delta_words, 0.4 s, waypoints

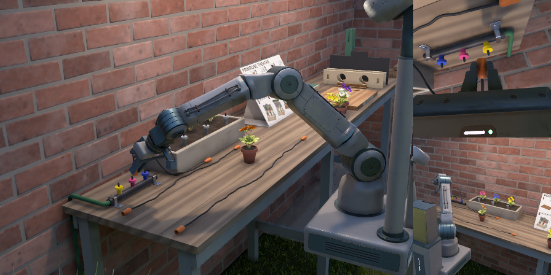R -238 562 1419, -56 74 37, -66 -12 -74, 15. Base. Camera 681, -1 31 95, 100 4 0

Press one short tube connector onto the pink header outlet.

R left 17 down 14 away 77 tipaway 9 ccw 6 tipleft 2 close 15 B500500500
